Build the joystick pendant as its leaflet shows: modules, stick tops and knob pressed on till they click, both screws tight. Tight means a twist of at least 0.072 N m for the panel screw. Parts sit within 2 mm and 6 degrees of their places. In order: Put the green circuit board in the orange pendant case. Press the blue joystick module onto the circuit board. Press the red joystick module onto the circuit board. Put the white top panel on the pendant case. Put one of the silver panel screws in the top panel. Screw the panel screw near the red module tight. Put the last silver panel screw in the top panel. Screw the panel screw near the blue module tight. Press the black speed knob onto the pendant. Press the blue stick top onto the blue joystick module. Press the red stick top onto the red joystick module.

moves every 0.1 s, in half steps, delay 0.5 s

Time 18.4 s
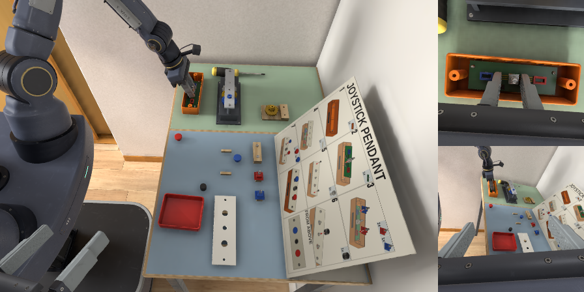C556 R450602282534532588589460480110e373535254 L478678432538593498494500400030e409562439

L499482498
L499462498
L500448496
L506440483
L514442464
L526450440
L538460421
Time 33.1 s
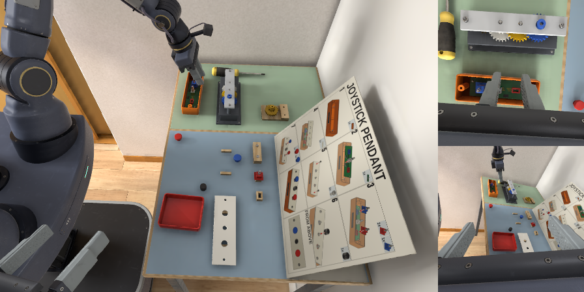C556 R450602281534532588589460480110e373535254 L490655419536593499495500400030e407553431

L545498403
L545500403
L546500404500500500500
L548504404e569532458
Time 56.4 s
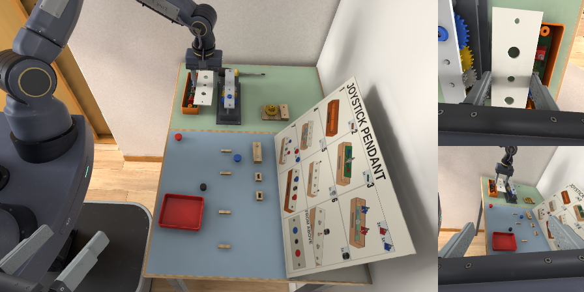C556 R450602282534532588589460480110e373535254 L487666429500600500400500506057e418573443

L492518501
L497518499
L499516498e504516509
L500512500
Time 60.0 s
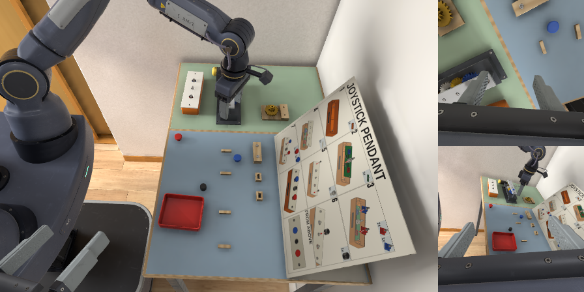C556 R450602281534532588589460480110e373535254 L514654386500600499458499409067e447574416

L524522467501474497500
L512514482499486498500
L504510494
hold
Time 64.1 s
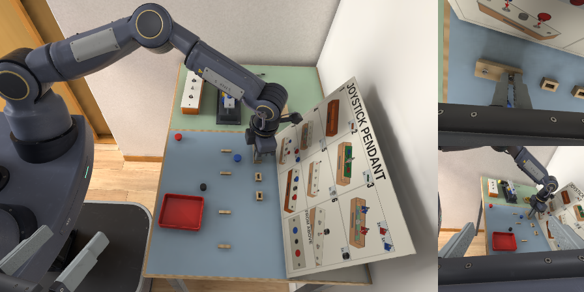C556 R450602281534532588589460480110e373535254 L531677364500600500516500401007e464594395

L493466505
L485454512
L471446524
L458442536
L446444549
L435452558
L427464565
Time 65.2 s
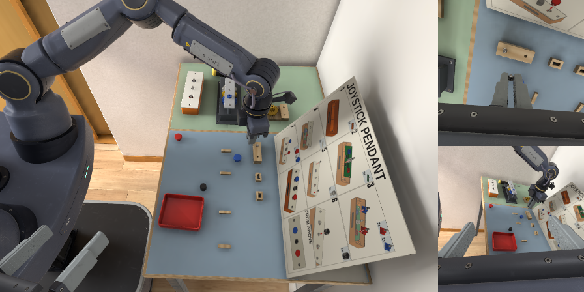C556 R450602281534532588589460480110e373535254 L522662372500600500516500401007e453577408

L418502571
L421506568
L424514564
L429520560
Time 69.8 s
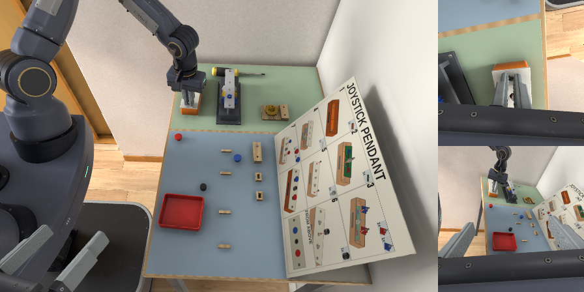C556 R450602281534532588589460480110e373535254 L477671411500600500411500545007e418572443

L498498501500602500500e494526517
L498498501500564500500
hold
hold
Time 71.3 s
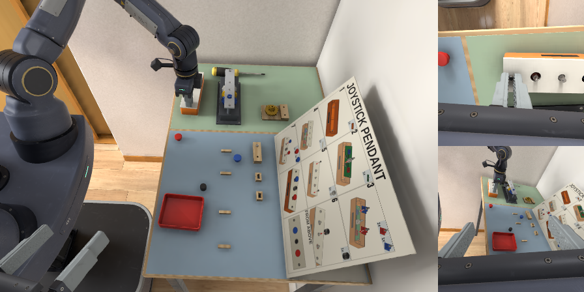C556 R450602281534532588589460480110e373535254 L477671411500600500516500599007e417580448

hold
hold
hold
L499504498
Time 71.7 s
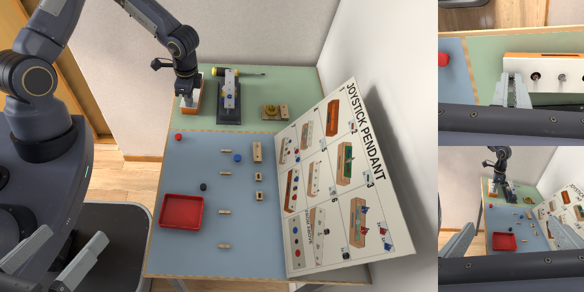C556 R450602281534532588589460480110e373535254 L477671411500600500516500599007e417580448

L499508498
L497506499
L497502499
hold
hold
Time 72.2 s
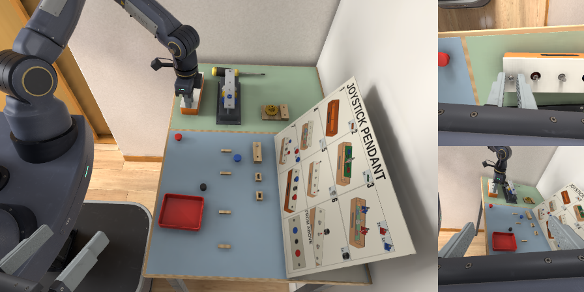C556 R450602281534532588589460480110e373535254 L477671411500600500516500599016e417580448

L497496499
L497492499500492500500
L498490501499454498500
L498494501499412498500
L497498499500390500500
L497498499500384500500
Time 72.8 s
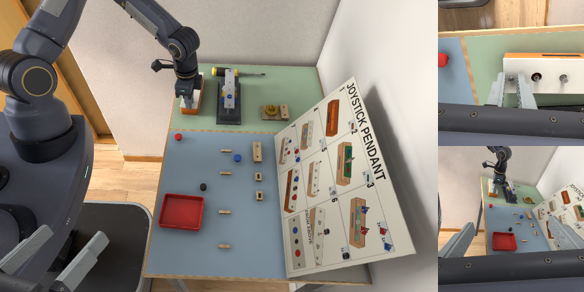C556 R450602281534532588589460480110e373535254 L477672411500600500516500599016e417580448

L497498499500384500500
L498498501500384500500
L497498499500384500500e506482487
L500498500500384500500
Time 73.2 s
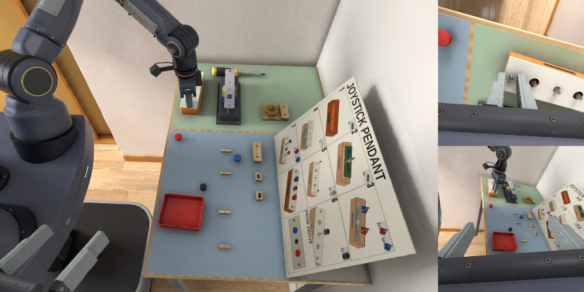C556 R450602281534532588589460480110e373535254 L477671411500600500466500594016e417576446

L497498499500384500500
L500498500499384498500
L497498499499386498500
L498498501500386500500
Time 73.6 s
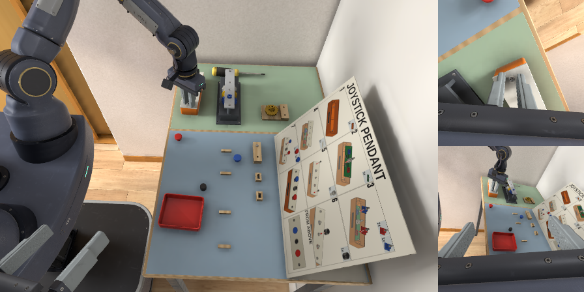C556 R450602281534532588589460480110e373535254 L477671411500600500408500539016e418571442

L497498499500382500500
L499498498500384500500
L497498499500382500500
L498500501500384500500
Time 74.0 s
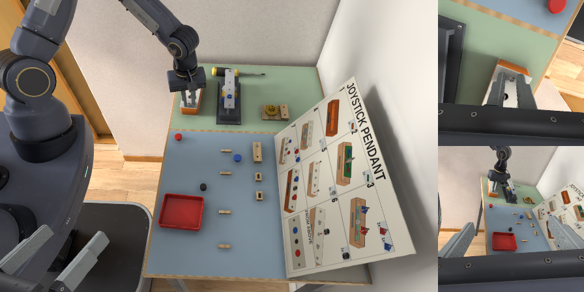C556 R450602281534532588589460480110e374535254 L477671411500600500408501460016e420567438

L498498501499386498500
L498498501500384500500
L497498499500382500500
L499498498500384500500
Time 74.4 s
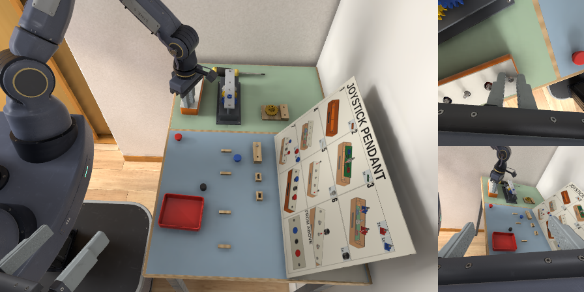C556 R450602281534532588589460480110e374535254 L477671411500600500468500405016e421563433

L499498498500384500500
L498498501500382500500
L498500501500386500500
L498498501500384500500
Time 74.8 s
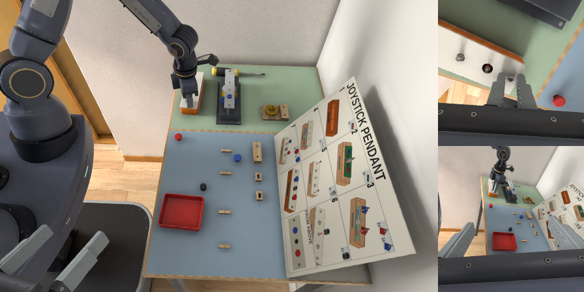C556 R450602281534532588589460480110e374535254 L477671411500600500547500412016e423559429

L500498500500384500500
L500498500500384500500
L497500499500384500500
L497498499500386500500
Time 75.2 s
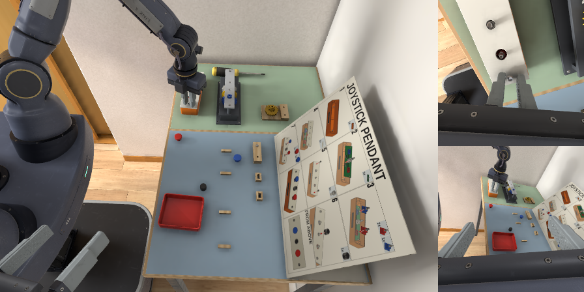C556 R450602281534532588589460480110e374535254 L477671411500600500596500474016e424556424

L497498499500384500500
L498498501500392500500
L498500501500432500500
L497500499500474500500
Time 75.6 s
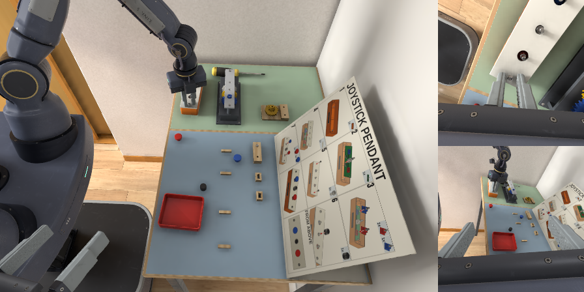C556 R450602281534532588589460480110e374535254 L477671411501600500585500552016e426553418

hold
L497498499500500500500
L498498501
hold
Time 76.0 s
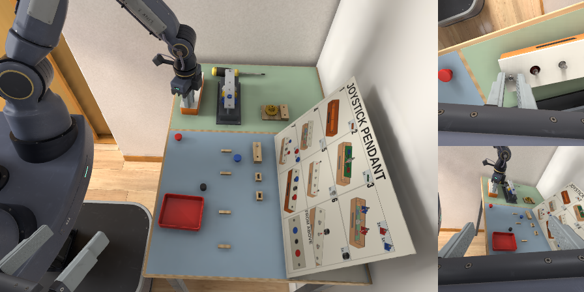C556 R450602281534532588589460480110e374535254 L477671411501600500531500595016e428552413

hold
hold
L498500501
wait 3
L500498500500500500484
hold
hold
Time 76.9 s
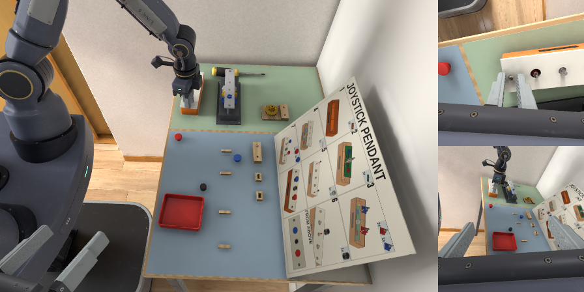C556 R450602281534532588589460480110e374535254 L477671411500600500529500596016e428552413

hold
hold
hold
hold
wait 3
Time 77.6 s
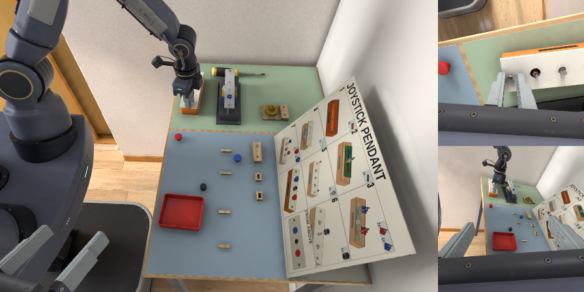C556 R450602281534532588589460480110e374535254 L477671411500600500529500596016e428552413

L498500501500524500500
L498500501500568500500
L498500501500602500500
L498500501500612500500
L498500501500614500500
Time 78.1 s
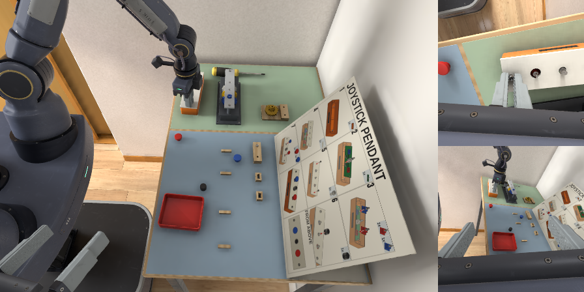C556 R450602281534532588589460480110e374535254 L477671411500600500529500596008e428552413

L498500501500616500500
L497500499500614500500
L497500499500618500500
L497500499500614500500
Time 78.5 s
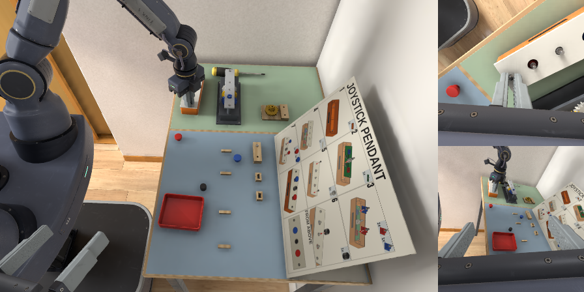C556 R450602281534532588589460480110e374535254 L477671411500600500579500562008e426553417

L500500500500616500500
L500500500500614500500
L500500500500616500500
L497500499500618500500
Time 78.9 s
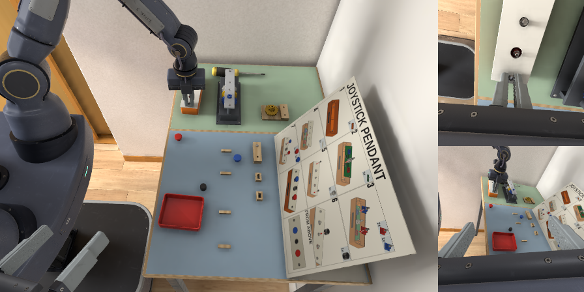C556 R450602281534532588589460480110e374535254 L477671411500600500599500485008e425556423

L497500499500614500500
L497500499500614500500
L498500501500614500500e490524530
L497500499500618500500
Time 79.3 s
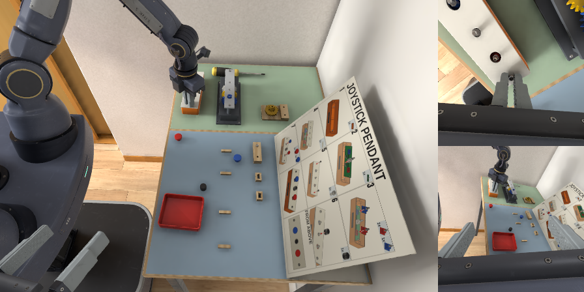C556 R450602281534532588589460480110e374535254 L477671411500600500556500417008e423559428

L497500499500618500500
L497500499500616500500
L499500498500614500500
L499500498500616500500
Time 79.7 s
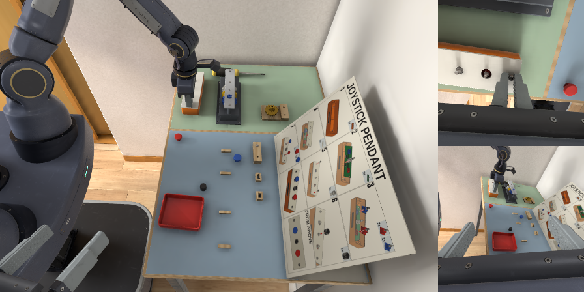C556 R450602281534532588589460480110e374535254 L477671411500600500479501402008e421562433

L497500499500616500500
L498500501500616500500
L498500501500616500500
L498500501500618500500
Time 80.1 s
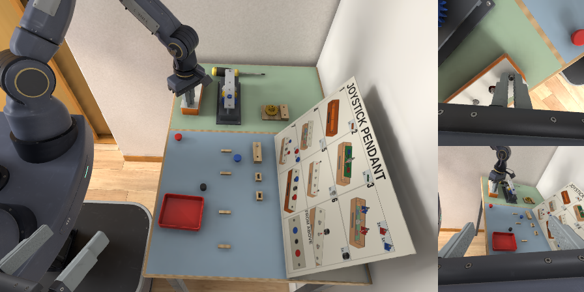C556 R450602281534532588589460480110e373535254 L477671411500600500414501449008e420567438

L498500501500618500500
L497500499500616500500
L497500499500616500500e497532520
L497500499500616500500
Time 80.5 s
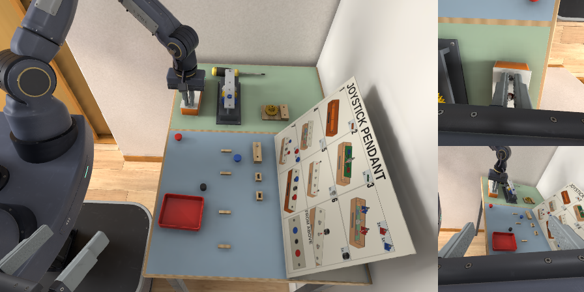C556 R450602281534532588589460480110e373535254 L477671411501600500404501528008e418571442

L498500501500616500500
L498500501502592499500
L500500500502548499500
hold
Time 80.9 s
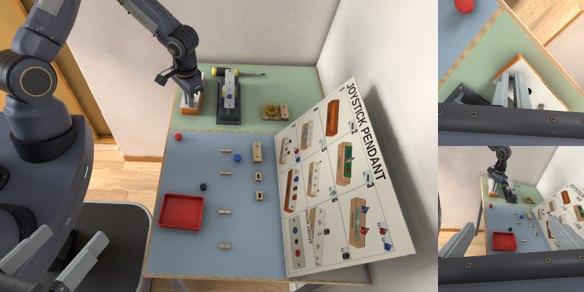C556 R450602281534532588589460480110e373535254 L477671411500600500455500589008e417576446

L500500500500502500500
hold
hold
hold
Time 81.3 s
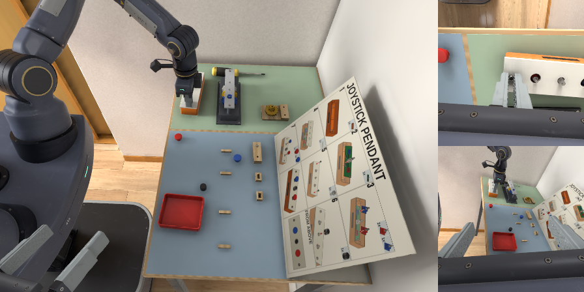C556 R450602281534532588589460480110e374535254 L477671411500600500515500599008e417580448

L497500499500498500510
L497500499500498500508
hold
hold
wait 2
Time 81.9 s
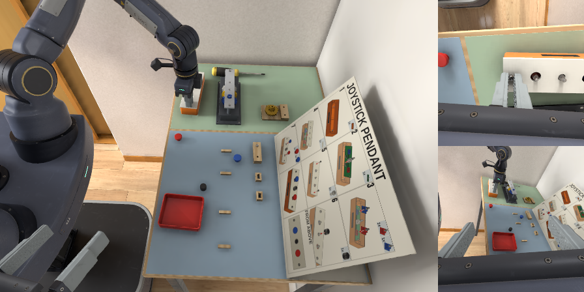C556 R450602281534532588589460480110e374535254 L477671411500600500516500599008e417580448

L500496500500476500500
L500496500500432500500
L500498500500398500500
L497500499500384500500
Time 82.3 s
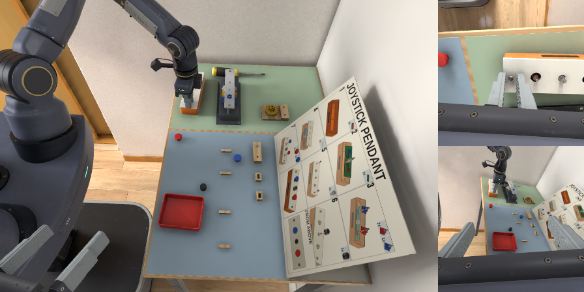C556 R450602281534532588589460480110e374535254 L477672411500600500516500599016e417580448

L497498499500382500500e503480486
L497498499500384500500
L498498501500384500500
L498498501500382500500
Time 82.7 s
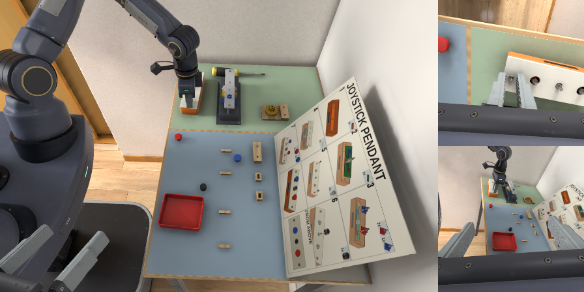C556 R450602281534532588589460480110e373535254 L477671411500600500476500597016e417577446

L497498499500382500500
L497498499500384500500
L497498499500384500500
L498498501500384500500
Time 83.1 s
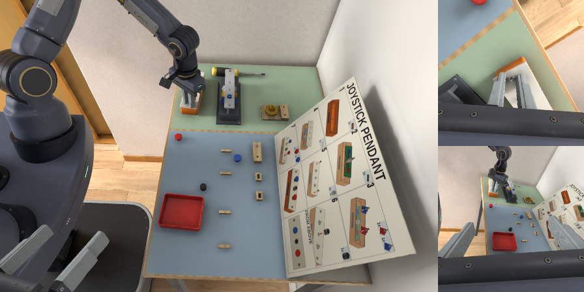C556 R450602282534532588589460480110e373535254 L477671411500600500412500548016e418573443

L498498501500384500500
L500498500500382500500
L497498499502384499500
L499500498502382499500e506484483
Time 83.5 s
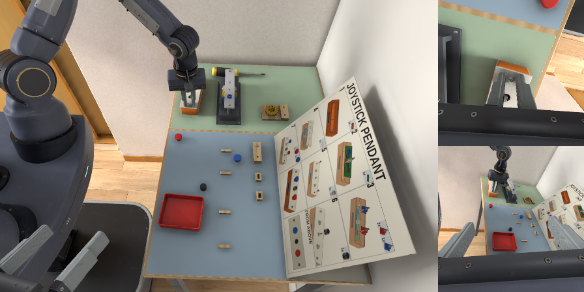C556 R450602281534532588589460480110e373535254 L477671411500600500405500468016e419568439

L497500499500386500500
L498498501499382498500
L498498501500384500500
L499498498500384500500
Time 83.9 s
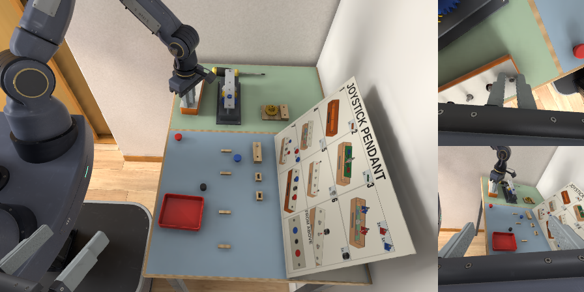C556 R450602281534532588589460480110e373535254 L477671411500600500459500409016e421563434

L500498500500382500500
L498498501500382500500
L497498499500384500500
L497498499500384500500
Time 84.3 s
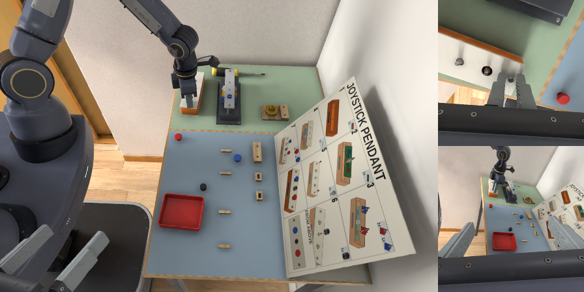C556 R450602281534532588589460480110e373535254 L477671411500600500538500408016e422560430

L497498499500382500500
L498498501500384500500
L500498500500386500500
L500500500500386500500
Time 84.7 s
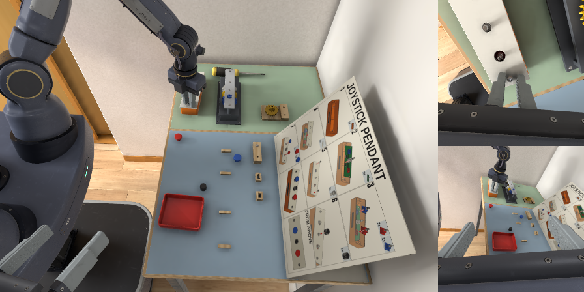C556 R450602281534532588589460480110e373535254 L477671411500600500594500465016e424557425

L497500499500410500500
L497498499500452500500
hold
hold
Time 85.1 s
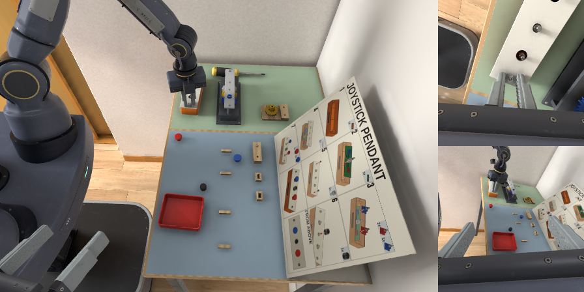C556 R450602281534532588589460480110e373535254 L477671411500600500589500546016e426554419

L498500501
L498500501500500500484
hold
hold
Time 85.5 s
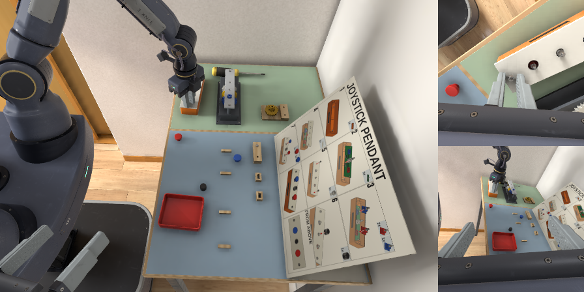C556 R450602281534532588589460480110e373535254 L477671411501600500562500578016e426553416

hold
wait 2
L497498499500526500500
L497498499500570500500
L498500501500602500500
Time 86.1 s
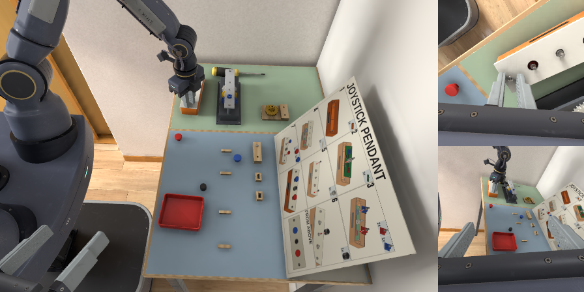C556 R450602281534532588589460480110e373535254 L477671411500600500563500578012e427553417

L498500501500616500500
L498500501500616500500
L500500500500616500500
L500500500500616500500
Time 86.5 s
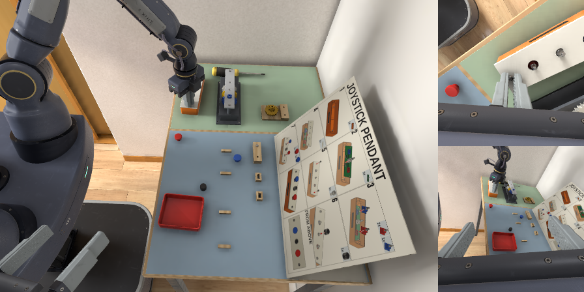C556 R450602281534532588589460480110e373535254 L477671411500600500571500570007e426554418

L500500500500616500500
L498500501499614498500
L498500501499614498500
L497500499500618500500
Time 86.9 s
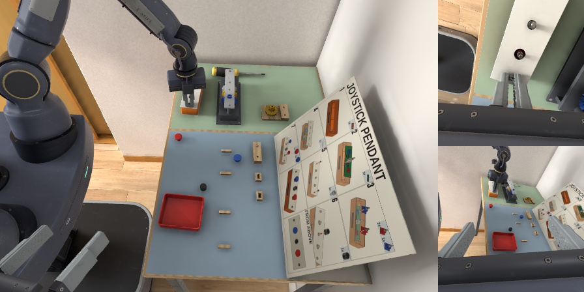C556 R450602281534532588589460480110e373535254 L477671411500600500600500497007e424556423

L497500499500616500500
L497500499500616500500
L497500499500618500500
L497500499500618500500
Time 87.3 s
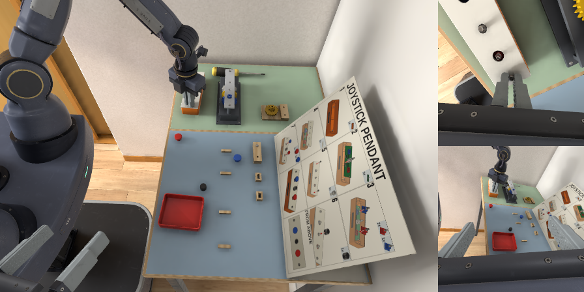C556 R450602281534532588589460480110e373535254 L477671411500600500566500425007e423559429

L497500499500614500500
L497500499500616500500
L499500498500614500500
L499500498500618500500e491526527
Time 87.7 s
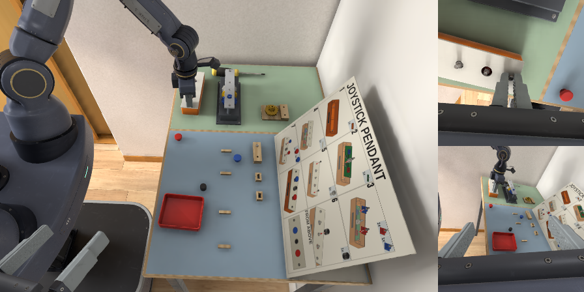C556 R450602281534532588589460480110e373535254 L477671411500600500489500401007e421563433

L498500501498616501500
L498500501498614501500
L498500501500618500500
L497500499500616500500
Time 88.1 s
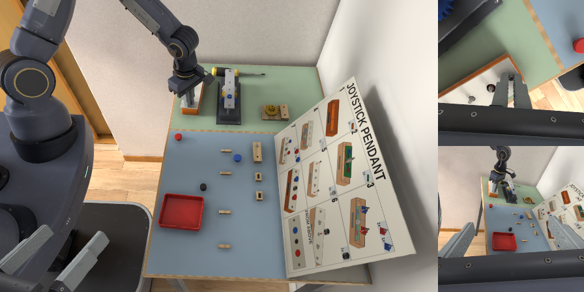C556 R450602281534532588589460480110e373535254 L477672411500600501420501440007e420567437

L497498499500618500500
L497498499500616500500
L500500500500614500500
L500500500500618500500
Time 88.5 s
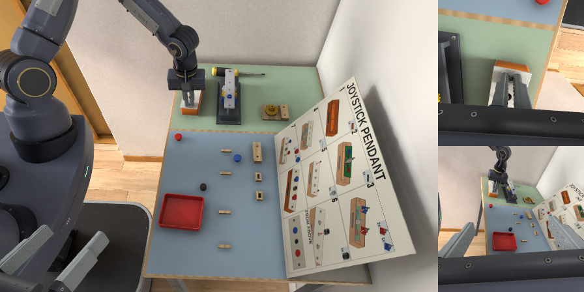C556 R450602281534532588589460480110e373535254 L477672411500600500401500517007e418572442

L500498500500616500500e497528519
L498498501500592500500
L497498499500550500500
hold
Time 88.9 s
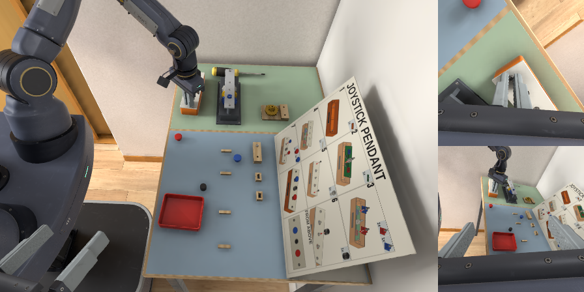C556 R450602281534532588589460480110e373535254 L477672411500600500446500584007e417576446

hold
hold
hold
hold
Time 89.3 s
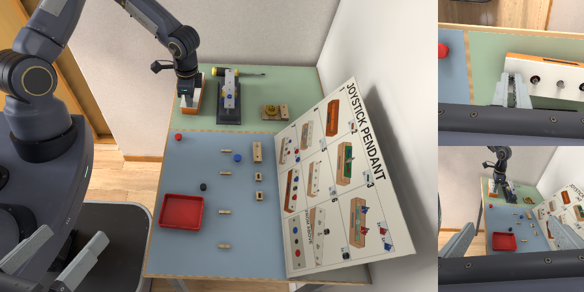C556 R450602282534532588589460480110e374535254 L477672411500600500514500599007e417580448

hold
hold
L497498499499500498510
L497498499499500498509
hold
L499498498
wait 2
